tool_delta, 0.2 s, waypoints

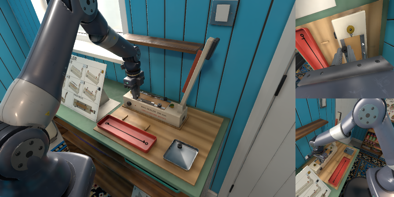R -88 497 714, 0 100 0, 52 -1 85, 19. Base. Camera 600, -3 59 81, 100 6 0

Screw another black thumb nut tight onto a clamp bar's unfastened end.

R500500500500500556492
